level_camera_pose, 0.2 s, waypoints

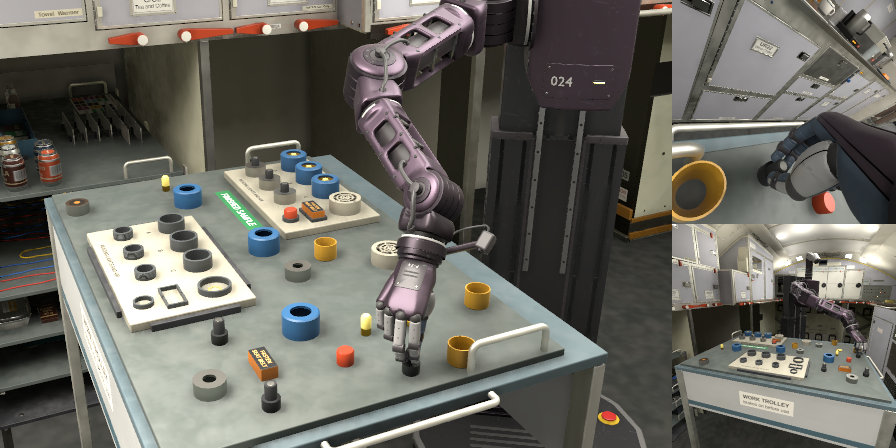R 103 593 924, 0 100 0, -41 0 -91, 9, tips 13 30 104, 20 52 105, 5 52 105, -8 34 54, -18 33 49. Base. Camera 1438, 0 41 91, 100 0 0
R526648481500600500459500409009t500500500i500500500m500500500r500500500l500500500 B500500500

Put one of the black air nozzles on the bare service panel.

R526648481500600500460500409000t502511496i499493498m500494498r500500498l501500498
